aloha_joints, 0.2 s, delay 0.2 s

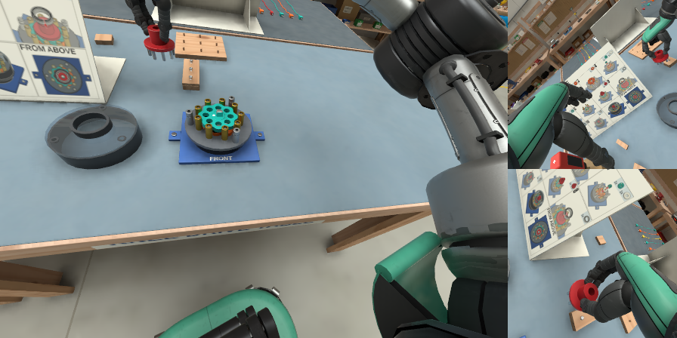R joints 123 33 -81 81 85 -71 19, 678 -65 927, 1 0 -100, 85 52 1, 21, tips 16 27 124, 24 63 125, 7 64 125, -10 42 57, -22 42 51. L joints 136 64 -62 101 95 -92 21, 530 256 1113, 17 -6 -98, -92 34 -18, 96, tips 15 12 123, 21 -106 124, 4 -106 125, -13 -107 122, -28 -104 102. Torso joints 80. Base. Head -26 35. Camera 234 -39 1085, 47 -36 -80, -41 -90 16
[2.377, 1.121, -1.085, 1.762, 1.655, -1.606, 0.367, 1.00, 0.015, 0.012, 0.123, 0.021, -0.106, 0.124, 0.004, -0.106, 0.125, -0.013, -0.107, 0.122, -0.028, -0.104, 0.102, 2.146, 0.571, -1.415, 1.413, 1.486, -1.232, 0.328, 0.22, 0.016, 0.027, 0.124, 0.024, 0.063, 0.125, 0.007, 0.064, 0.125, -0.010, 0.042, 0.057, -0.022, 0.042, 0.051, 0.080, 0.000, 0.000, 0.000, -0.456, 0.611]

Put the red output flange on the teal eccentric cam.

[2.379, 1.121, -1.083, 1.762, 1.654, -1.609, 0.368, 1.00, 0.015, 0.012, 0.123, 0.021, -0.106, 0.124, 0.004, -0.106, 0.125, -0.013, -0.107, 0.122, -0.028, -0.104, 0.102, 2.125, 0.876, -1.315, 1.802, 1.690, -1.281, 0.135, 0.07, 0.017, 0.042, 0.120, 0.023, 0.056, 0.123, 0.006, 0.055, 0.123, -0.010, 0.043, 0.056, -0.022, 0.042, 0.051, 0.080, 0.000, 0.000, 0.000, -0.456, 0.611]
